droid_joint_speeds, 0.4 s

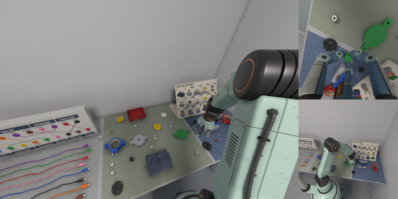R joints 40 20 120 7 35 -45, 300 -266 93, -1 0 -100, 100 -1 -1, 14, tips 0 -15 146, 12 7 146, -14 8 146. Torso joints 289. Base. Camera 52 183 700, 73 -24 -64, -32 -95 0

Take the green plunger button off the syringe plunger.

[-0.17, 0.23, 0.31, 0.14, -0.55, 0.01, 1.00, 0.000, 0.000, 0.000, 0.000, 0.000, 0.000, 0.000, 0.000, 0.000, 0.000, 0.000, 0.000, 0.000]
